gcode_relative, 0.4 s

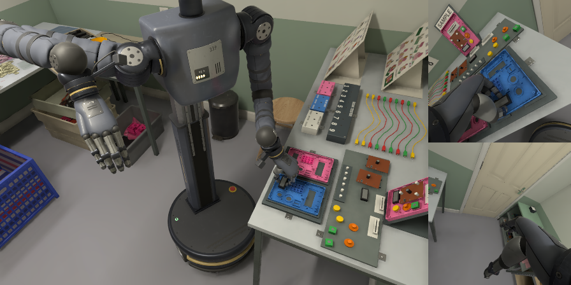R 330 -370 1266, 0 0 -100, 100 0 0, 96, tips 15 -12 123, 21 106 124, 4 106 125, -13 107 122, -28 104 102. L 379 145 834, -13 -2 -99, -84 -54 12, 10, tips 15 -28 124, 15 -64 125, 7 -44 69, -10 -41 61, -21 -40 55. Base. Camera 900 -399 1740, -65 33 -68, 51 86 -7

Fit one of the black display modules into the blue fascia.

T2 G91 G1 X2.8 Y0.0 Z-0.9 A-2.0 B-1.2 C0.0 S0.0
